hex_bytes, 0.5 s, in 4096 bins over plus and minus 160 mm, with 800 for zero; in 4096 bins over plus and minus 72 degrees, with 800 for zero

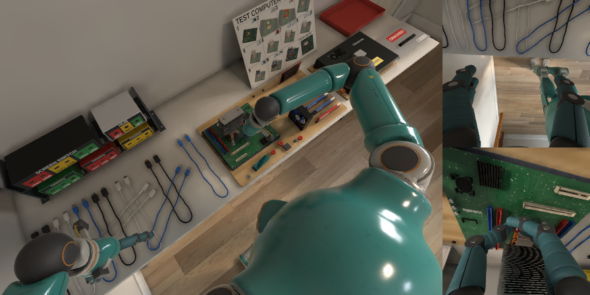R 59 745 413, -20 96 19, -64 2 -77, 0, tips 0 -12 143, 12 -7 139, -12 13 147. L -274 578 -11, 0 100 0, 81 0 58, 126, tips 0 75 145, 12 -74 147, -12 -74 147. Base. Camera 795, -5 90 43, 100 5 0

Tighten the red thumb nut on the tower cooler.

8007F67F67E180579CF0A8006D488580088A839800949888800800800800800800000800800800800800800800800800800800800
